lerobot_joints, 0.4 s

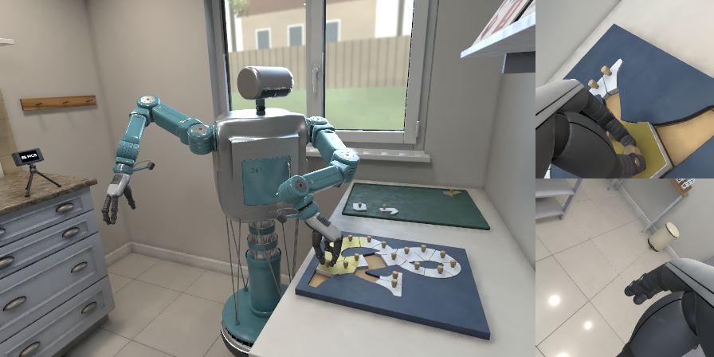R joints 70 147 -90 137 -107 29 -147, 198 -540 122, -5 0 -100, 88 -47 -5, 96, tips 15 -12 123, 21 106 124, 4 106 125. L joints 82 0 -81 65 35 -103 107, 599 47 46, -1 0 -100, -67 -75 0, 1, tips 15 -35 124, 16 -59 126, 7 -44 65. Torso joints 260. Base. Camera 1316 -299 527, -93 24 -28, 26 96 -4
{"right_j1.pos": 69.5, "right_j2.pos": 146.7, "right_j3.pos": -89.9, "right_j4.pos": 137.2, "right_j5.pos": -106.5, "right_j6.pos": 29.4, "right_j7.pos": -146.8, "right_grip.pos": 100, "right_thumb_x.pos": 15.0, "right_thumb_y.pos": -12.0, "right_thumb_z.pos": 123.1, "right_index_x.pos": 21.2, "right_index_y.pos": 105.6, "right_index_z.pos": 124.2, "right_middle_x.pos": 4.1, "right_middle_y.pos": 106.3, "right_middle_z.pos": 125.3, "left_j1.pos": 81.8, "left_j2.pos": 0.4, "left_j3.pos": -81.0, "left_j4.pos": 64.8, "left_j5.pos": 35.3, "left_j6.pos": -102.9, "left_j7.pos": 107.0, "left_grip.pos": 1, "left_thumb_x.pos": 15.2, "left_thumb_y.pos": -35.0, "left_thumb_z.pos": 124.4, "left_index_x.pos": 15.8, "left_index_y.pos": -59.0, "left_index_z.pos": 125.6, "left_middle_x.pos": 6.5, "left_middle_y.pos": -43.8, "left_middle_z.pos": 65.2, "t1.pos": 260.4, "forward.pos": 0.0, "left.pos": 0.0, "turn_left.pos": 0.0}

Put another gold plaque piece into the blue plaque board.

{"right_j1.pos": 69.5, "right_j2.pos": 146.7, "right_j3.pos": -89.9, "right_j4.pos": 137.2, "right_j5.pos": -106.6, "right_j6.pos": 29.4, "right_j7.pos": -146.8, "right_grip.pos": 100, "right_thumb_x.pos": 15.0, "right_thumb_y.pos": -12.0, "right_thumb_z.pos": 123.1, "right_index_x.pos": 21.2, "right_index_y.pos": 105.6, "right_index_z.pos": 124.3, "right_middle_x.pos": 4.0, "right_middle_y.pos": 106.3, "right_middle_z.pos": 125.3, "left_j1.pos": 81.0, "left_j2.pos": 0.3, "left_j3.pos": -81.3, "left_j4.pos": 64.4, "left_j5.pos": 34.8, "left_j6.pos": -102.3, "left_j7.pos": 107.2, "left_grip.pos": 0, "left_thumb_x.pos": 16.1, "left_thumb_y.pos": -42.3, "left_thumb_z.pos": 122.5, "left_index_x.pos": 16.9, "left_index_y.pos": -52.8, "left_index_z.pos": 123.1, "left_middle_x.pos": 6.4, "left_middle_y.pos": -43.8, "left_middle_z.pos": 65.0, "t1.pos": 260.4, "forward.pos": 0.0, "left.pos": 0.2, "turn_left.pos": 0.0}
